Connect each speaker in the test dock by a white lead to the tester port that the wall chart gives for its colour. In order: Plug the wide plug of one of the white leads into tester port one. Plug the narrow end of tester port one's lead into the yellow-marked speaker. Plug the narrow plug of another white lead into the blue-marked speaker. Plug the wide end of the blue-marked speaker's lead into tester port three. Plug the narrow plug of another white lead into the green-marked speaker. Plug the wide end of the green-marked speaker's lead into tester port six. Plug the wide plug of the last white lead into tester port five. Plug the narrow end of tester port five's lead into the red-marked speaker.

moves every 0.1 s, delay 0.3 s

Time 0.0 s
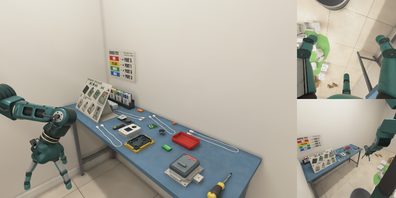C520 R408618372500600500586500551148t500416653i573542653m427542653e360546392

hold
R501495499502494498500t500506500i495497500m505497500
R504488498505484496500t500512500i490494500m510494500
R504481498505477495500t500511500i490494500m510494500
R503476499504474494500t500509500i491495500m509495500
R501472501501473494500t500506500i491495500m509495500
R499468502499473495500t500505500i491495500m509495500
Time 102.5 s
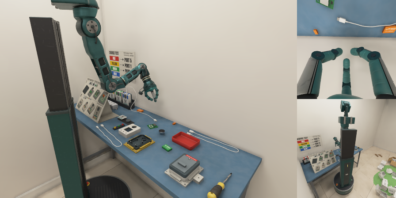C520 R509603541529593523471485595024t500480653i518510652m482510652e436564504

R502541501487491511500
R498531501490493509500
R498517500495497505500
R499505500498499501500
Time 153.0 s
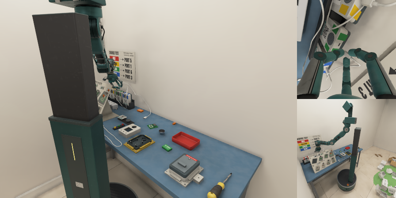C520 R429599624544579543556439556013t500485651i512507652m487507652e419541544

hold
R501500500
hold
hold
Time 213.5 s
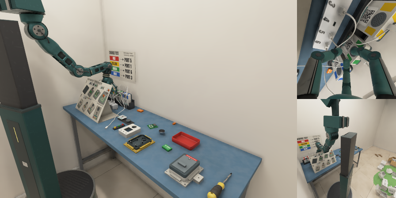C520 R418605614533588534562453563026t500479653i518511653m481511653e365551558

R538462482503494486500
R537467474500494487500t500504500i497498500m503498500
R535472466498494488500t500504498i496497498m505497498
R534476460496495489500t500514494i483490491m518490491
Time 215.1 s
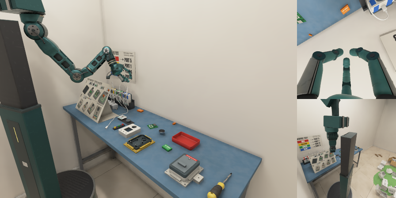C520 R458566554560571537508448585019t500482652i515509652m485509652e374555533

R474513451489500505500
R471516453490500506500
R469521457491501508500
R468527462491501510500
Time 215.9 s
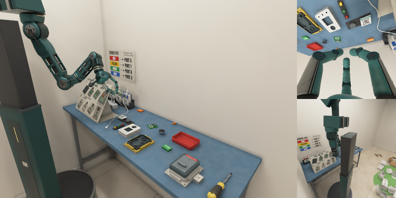C520 R438579511548586515511477597019t500482652i515509652m485509652e358564520

R496557500497503515500
R498556506497502515500
R498552509497502514500
R497547509497502512500
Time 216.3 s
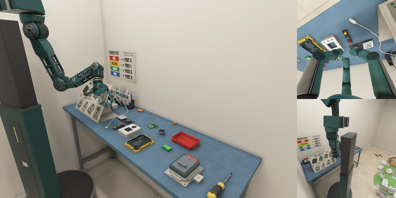C520 R429600504527596508518487598019t500482652i515509652m485509652e355565518

R496539508498501509500
R495529507498501507500
R497516505
R499505502500500501500
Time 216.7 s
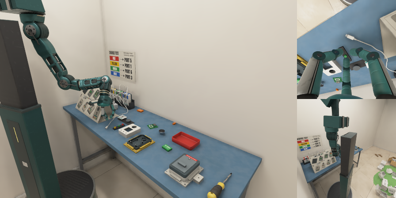C520 R428623506507600503522495597019t500482652i515509652m485509652e362562520

hold
hold
hold
hold
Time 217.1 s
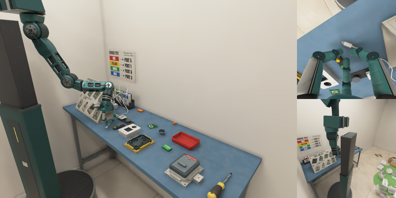C520 R427631508501600501523498597019t500482652i515509652m485509652e365561521

R493510501500494501500
R488518502500489501500
R490516501500492500500
R497510500
R500507500
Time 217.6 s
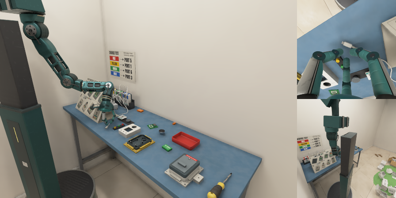C520 R426632509500600502520498598019t500482652i515509652m485509652e364561521

R501506500
R501505500
R500505501
hold
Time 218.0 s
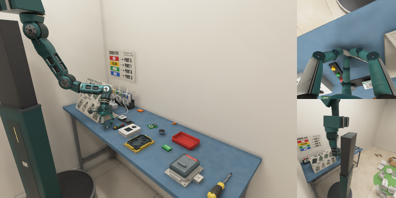C520 R423638509500600502513498599019t500482652i515509652m485509652e362562521

hold
Rt500500501
hold
hold
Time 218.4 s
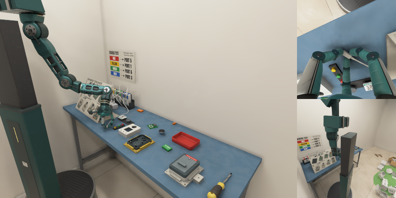C520 R423639509500600501513498599019t500482652i515509652m485509652e362562521

Ri499499500m502499500
Rt500499500i497498500m504498500
hold
Ri497498500m502499500
Ri499499501m500500499
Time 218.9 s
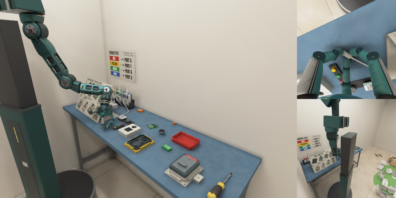C520 R423639508500600501513499599018t500482652i515509652m485509652e362562521

R499503501t500502499i497498498m505497497
Rt500503499
R500500501m505497498
R500496501t500502500
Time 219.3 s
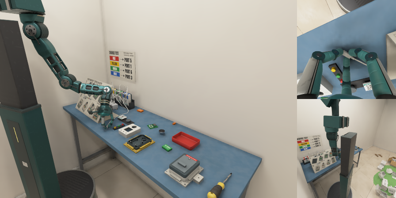C520 R423639509500600501513499599016t500482652i513508653m486508653e362562522

R499493501
R499491500
hold
R500497500i496498498
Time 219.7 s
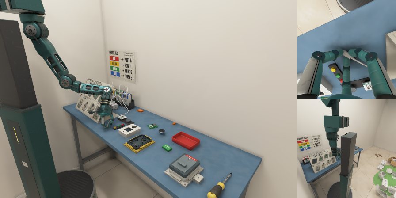C520 R423638509500600502513498599014t500483652i513507652m488507652e362562522

hold
hold
hold
R501484501502498497500
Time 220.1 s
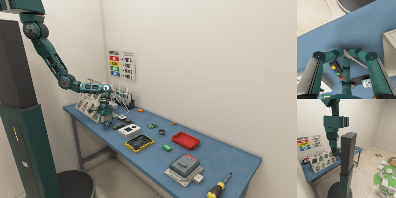C520 R423636509500600502513498599014t500484652i513508652m488507652e361563521

R503467502504496494500
R503456503506494492500
R503452504507493490500
R504448505508492488500m504498499
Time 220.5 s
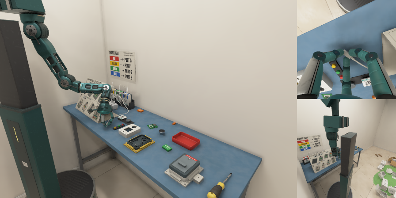C520 R424634509502600503512497599014t500484652i513507652m488507652e360563521

R505445505509491487500m504498499
R505443505509490486500m504498498
R505442505508490485500m504498498
R505443506508491485500m504498498
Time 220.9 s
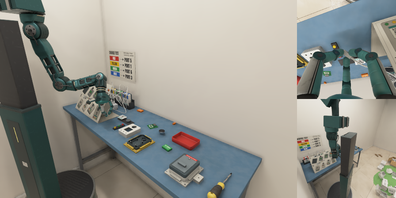C520 R426613511516598513501486599014t500484652i513507652m488507652e352566520

R505443506508491485500m504499498
R506443506507490485500m504499498
R507444508506490485500m504499498
R510449511506491487500m504499498
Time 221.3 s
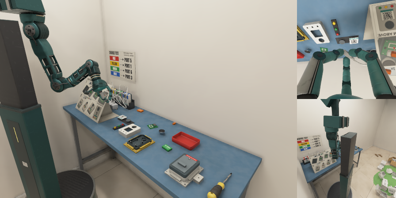C520 R428589514533590528483476596014t500484652i513507652m488507652e350566518

R514454515506492489500m504499498
R521462522504494491500m504499498
R526469529503495494500m504499498
R531476535501497497500m504499498
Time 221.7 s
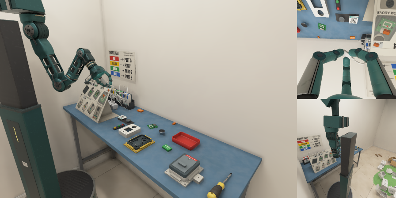C520 R432565518546578541465474590014t500484652i513507652m488507652e356565516

R535480539m504499499
R535482542500499499500m504499499
R533483542m504499498
R526486542m505499498
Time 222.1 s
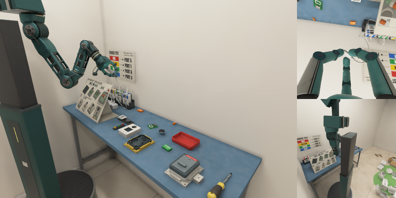C520 R442550530550572548456474586014t500484652i513507652m488507652e369559518

R517489542500499500500m505499498
R502494542501497500500i496498498m504499498
R488499543501496499500i496498498m504499498
R476503544501495498500i496498498m504499498
